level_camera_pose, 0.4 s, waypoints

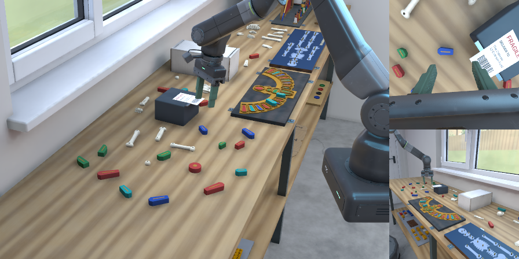R 58 727 1588, -11 99 -5, -54 -2 84, 62. Base. Camera 833, 2 47 88, 100 -3 0
R514682647489599495446498584062 B500500500

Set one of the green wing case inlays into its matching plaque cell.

R485683627481598491450498587062
